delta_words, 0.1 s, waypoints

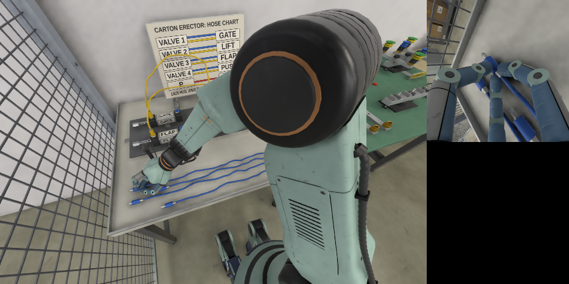R -253 536 207, -69 68 -23, 65 73 22, 9, tips 0 -17 147, 10 3 145, -9 2 145. Base. Head -17 53. Camera 553, 0 80 60, 100 0 0

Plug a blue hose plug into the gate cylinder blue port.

R right 3 up 38 away 10 tipaway 5 ccw 2 close 9t500500500i489499495m511499495 B500500500 E501496
